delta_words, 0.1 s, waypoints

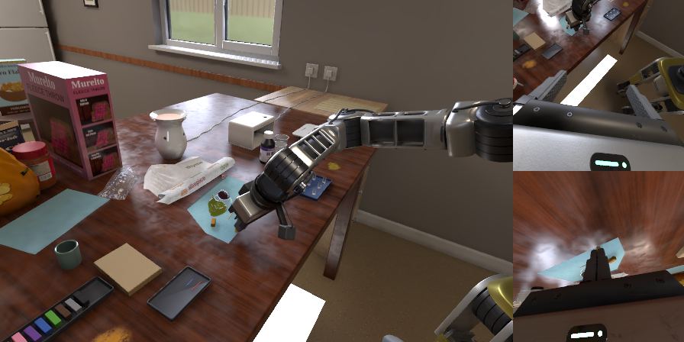R -9 418 526, -36 87 35, -70 0 -71, 0. L 162 197 110, -6 62 78, 99 12 -2, 110. Camera 447, 3 47 88, 100 -6 0

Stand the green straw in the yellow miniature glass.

R right 0 tipaway 0 open 9
